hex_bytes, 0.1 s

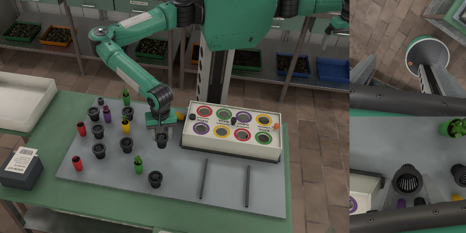R -42 981 821, 1 100 0, -99 0 -16, 51. L 664 772 1131, 0 100 0, -99 0 -17, 110. Base. Camera 1110, 1 73 69, 100 -1 0

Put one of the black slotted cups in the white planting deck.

8236F47858008008008F78017FC802800800800000800800800
